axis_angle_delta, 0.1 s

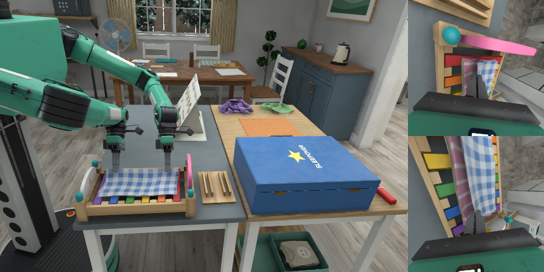R 444 -54 106, 19 -56 -81, 25 -77 59, 2. L 631 4 105, 18 -54 -82, 25 -78 57, 2. Base. Camera 925 -773 688, -18 87 -47, 97 22 4

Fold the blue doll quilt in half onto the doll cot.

right position: -0.3 1.1 -0.6; rotation: -0.96 -0.29 0.00 2.5; gripper: 0.4
left position: -0.4 1.0 -0.6; rotation: -0.96 -0.29 0.00 2.5; gripper: 0.5
